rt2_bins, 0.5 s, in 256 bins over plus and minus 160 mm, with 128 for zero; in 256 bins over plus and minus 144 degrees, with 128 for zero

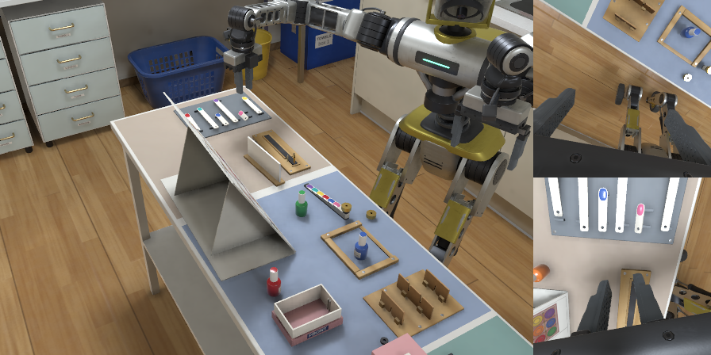R 304 -489 150, 0 1 -100, -100 1 0, 28. L 375 256 302, 0 0 -100, 0 -100 0, 110. Base. Camera 1351 576 950, -58 -54 -61, -68 73 -1

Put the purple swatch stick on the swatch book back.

0 115 69 108 128 128 114 190 128 128 128 128 128 128 0 128 128 128
